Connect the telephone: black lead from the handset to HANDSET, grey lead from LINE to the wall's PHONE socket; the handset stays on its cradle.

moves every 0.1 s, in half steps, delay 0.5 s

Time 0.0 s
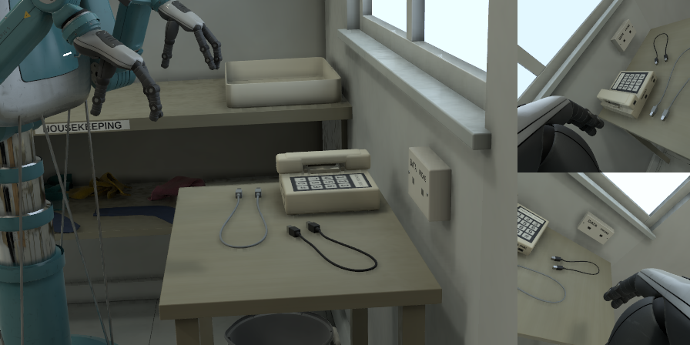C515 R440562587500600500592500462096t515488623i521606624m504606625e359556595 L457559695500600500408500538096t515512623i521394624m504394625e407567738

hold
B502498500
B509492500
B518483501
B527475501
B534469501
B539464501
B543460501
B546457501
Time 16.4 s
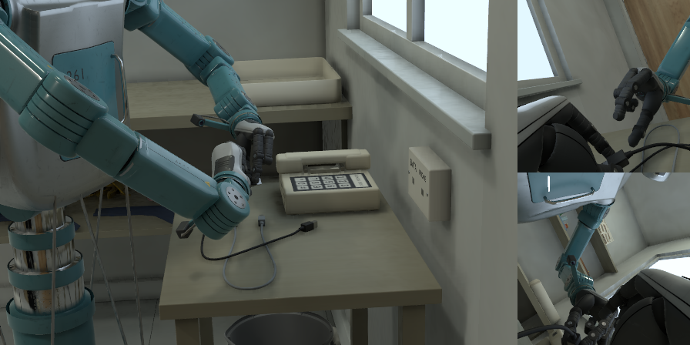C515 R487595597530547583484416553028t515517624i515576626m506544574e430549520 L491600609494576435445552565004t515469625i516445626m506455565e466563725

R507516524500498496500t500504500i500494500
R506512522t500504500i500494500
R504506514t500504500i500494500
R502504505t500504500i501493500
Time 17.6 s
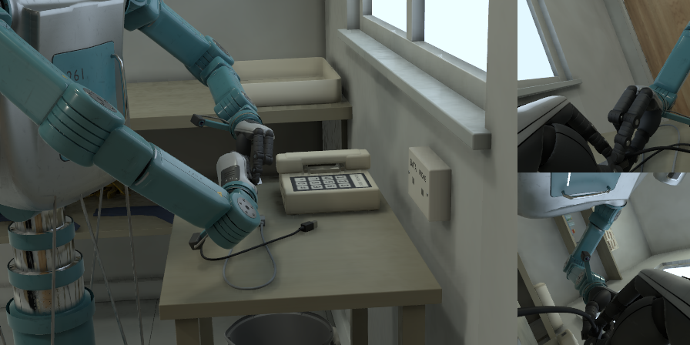C515 R489601605530544585477417551005t515532624i516559626m506544574e434555529 L491600609494576435445552565004t515469624i516445626m506455565e466563725

Rt501512496m500500497
R500498500t501512496i502485495m500500497 Lt501496499i500504499
Rm500500497 L499496502t500501500i500501500
R500496500m500500497 L500492504i500499500
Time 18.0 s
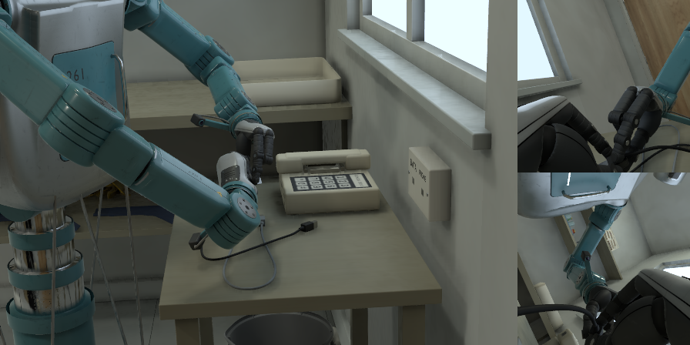C515 R489601605530544585477417551003t515534624i516559626m506544574e434555529 L491600609494576435445552565004t515469624i516445626m506455565e466563725

Rm500500497 L501486510t500502500i500499500
R502500505498502499500 L504478521503500499500t500502500i500498500
R503502515493504496500m500500497 L508470534508502498500t500503500i500497500
R508504539484508491500 L514468544519502495500t500507500i499488499m500501503
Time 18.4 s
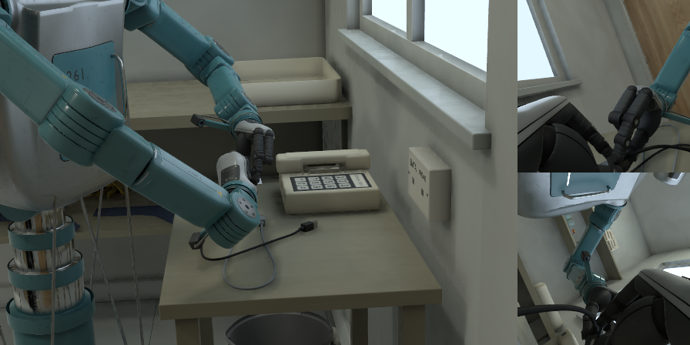C515 R489601605530544585477417551002t515534624i516558626m506544570e434555529 L491600609494576435445552565005t515469625i516444626m506455565e466563725

R512508564473514487500 L524474552531502490500t500512500i499484499m500502504
R514512581463518484500i502487495m500500497e514482503 L535484556542502487500t500515500i499481500m500500503
R512514589456522480500e516486509 L542492556549502486500t501517500i500482500m500500502
R506518588454524476500 L548498554552502485500t501518500i500482500m500500505
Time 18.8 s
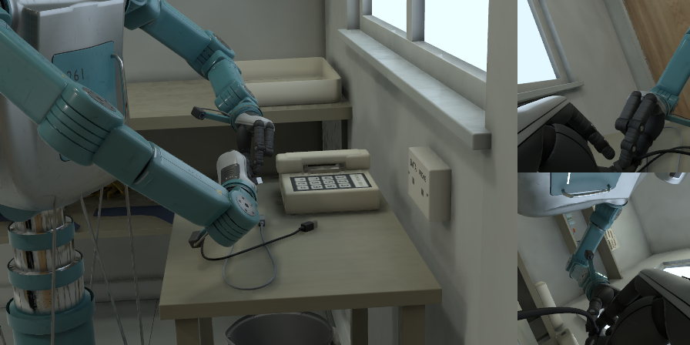C515 R489601607532545583477419553002t515533624i516557626m506544567e434555528 L492595613494577437445551567008t514472625i516443626m506455565e468556729

R501520581454524476500 L551504549552502485500t500518500i500482500m500500505
R494524572454524479500 L556508543553502484500t500518499i500483500m500500504
R489526565454524479500 L561512538554504484500t500510499e537478466
R486528554454522479500 L565514536552504485500t500503499i500495499e539482458
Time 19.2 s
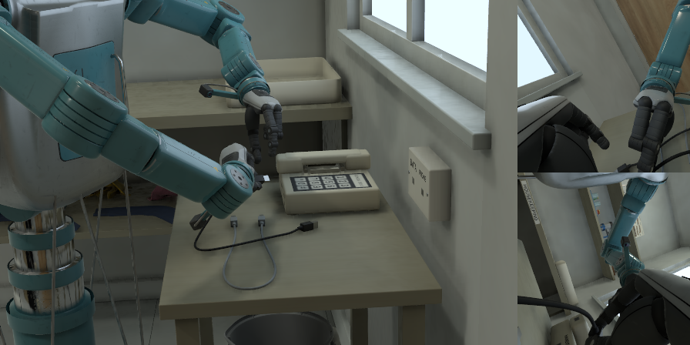C515 R492604622547559565476437574002t515533624i516557626m506544564e437552529 L499592625501592461450534579033t515487625i515422626m506456569e475538733

R485530544454522479500 L567516532549502486500
R490532531462520481500 L557518525542502487500t500499500
R502528522473516487500 L542514514531502490500
R512524511485510494500 L526508507519500495500
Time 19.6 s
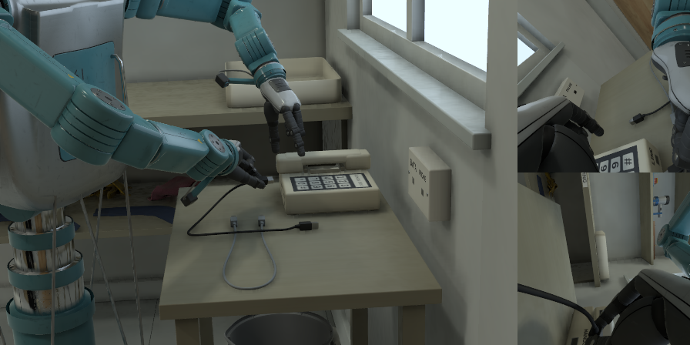C515 R492609636566567534483469594002t515533624i516557626m506544563e436560537 L511594637512599499454507589065t515509624i515400626m506456574e481531728

R516518504 L512504502
R513512501498500499500 L502502501501500498500
L498500499
hold
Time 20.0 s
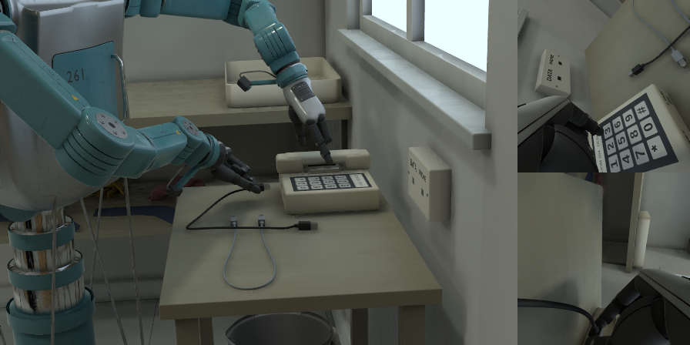C515 R491615643578563506494497600002t515533624i516557626m506544563e434569549 L524597643521594528455484588063t515507624i515404626m506456574e488530720

hold
R503496499508506507500 L520498504509502505500
R506494501513510514500 L543498510517506510500
R508496502510508510500 L572498515532508516500
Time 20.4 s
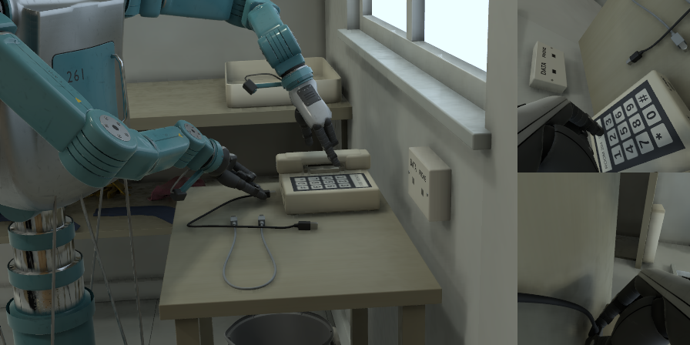C515 R494618643578562503496500600002t515533624i516557626m506544563e434570552 L525598644522592531455481587063t515507624i515404626m506456574e489531719

R508498502 L593500522541510521500
R507500499 L593508522540512522500
R510500499 L579520519535512519500
R511500501 L550532514524508511500
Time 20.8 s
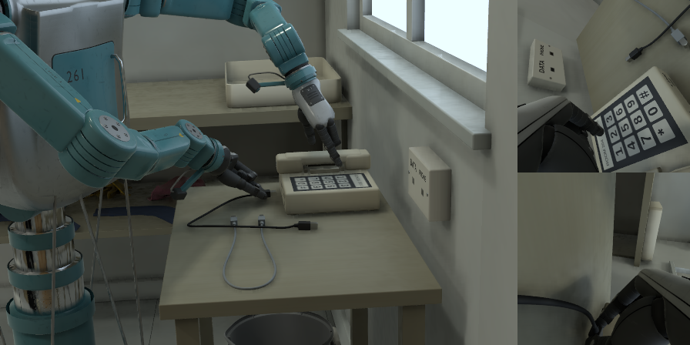C515 R494618643575566503500496600002t515533624i516557626m506544563e434570552 L529598645520591536458475587063t515507624i515404626m506456574e491530716

R511500501 L523540508511504504500
R509500500 L507538504
R507500499 L502528501501500498500
hold
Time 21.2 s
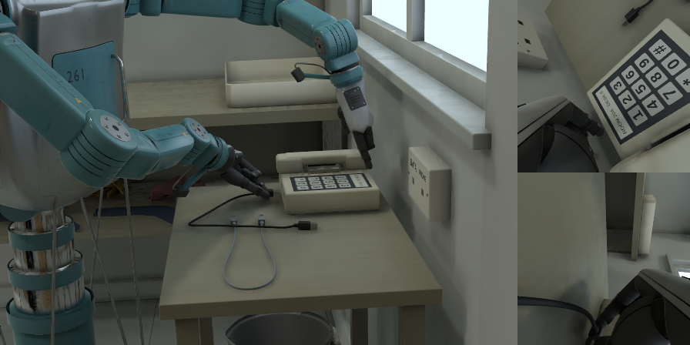C515 R496617643574567503501494600002t515533624i516557626m506544563e434570553 L547599650510580559471446579062t515507624i515404626m506456574e498529697

hold
R504500500 L500502500
hold
hold
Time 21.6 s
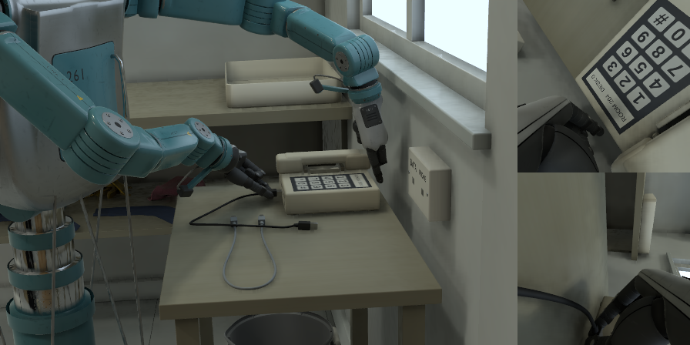C515 R497617644574567503501494600002t515533624i516557625m506544563e435569553 L550606651509577563473441576062t515507624i515404626m506456574e499532692

hold
R507500499t503524491i504478491m500501501 L497500501
R512500500t505536482i507467481 L494500499e501492503
R521500496500498500500t505540479i508463477 L488502500
R530500491500496500500m500500499 L484502500
R534498489498494499500i508462476 L479504500i501495499
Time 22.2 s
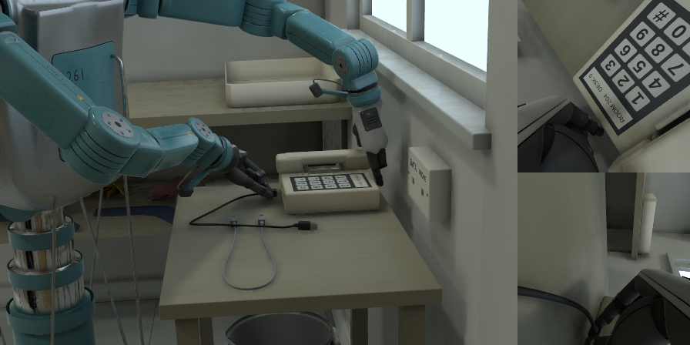C515 R497617644574567503501494600002t515533624i516557625m506544563e435569554 L550607651510577563473441576062t515507624i515404626m506456574e499533692

R536496485499494497500 L477504501i503495499
R535500483 L476506498i506497499
R530502483499500497500 L477508496i507499500
R529504484 Li508501501
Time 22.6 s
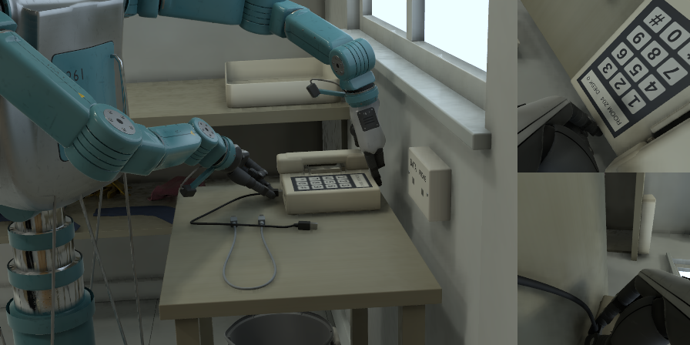C515 R500618644574567505499493600001t516535624i516556625m506545564e437567554 L548607651510577563472442576063t515507624i512403626m506456574e499531693

R527504488 Li509503501
R525502491 Li510504502
R523500492 Li511505502
R515500494497506498500e494510506 L488508498i511506502
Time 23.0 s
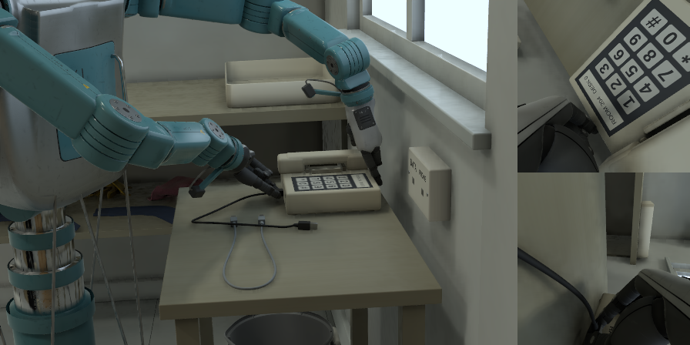C515 R502617643573567509495493600000t517535623i517557626m506545563e439564553 L547606652510577563469442575066t515507624i510396623m506456574e498531695

R507502495e485520506 L495506497i512506502
R508502493499506497500e488514505 Li512505501
Re495506502 Li511503500
Li509501499
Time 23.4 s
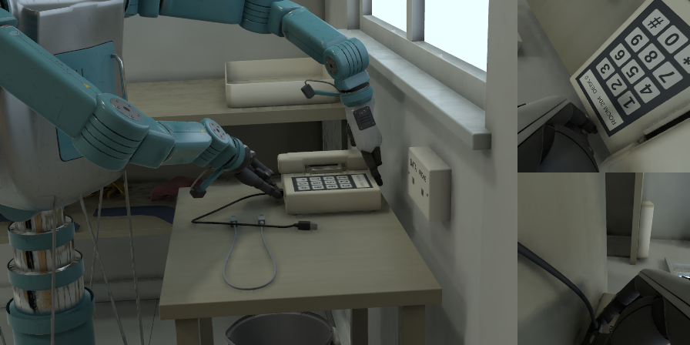C515 R502617643574567509495493600000t518535623i517557626m506545563e440564553 L547606652510577563468443575066t515507624i510396623m506456574e498531695

Li509499500
L489508496
Li508499501
hold
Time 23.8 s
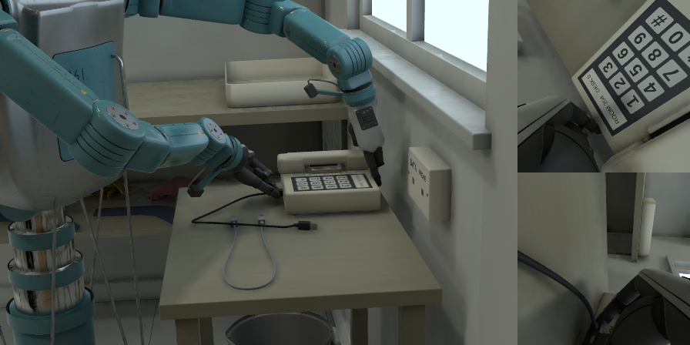C515 R501617643574567506497494600001t517535624i516557625m506545563e437567554 L548606652510577563469442576063t515507624i516401625m506456574e498531694

R512500495t502530487i505469484 L489508499i506500501
R506502497t501511497i502489496 L497506501t500502500i506498501
R502502501t500499500i500501500 L504506505
R500502500t500499500i499501500 L505502503
R500500500t500499500i499501500 L503498502i505502501
R496494500t500498500i499502500 L505486498503504502500i501502500
